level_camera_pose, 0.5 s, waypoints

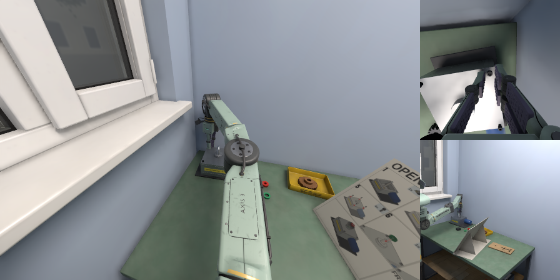R -1 436 675, -3 100 2, 38 0 92, 16. Base. Camera 537, 0 51 86, 100 0 0
R500609419497600502538500592016 B500500500

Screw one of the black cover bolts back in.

R500609420497600502439497579016
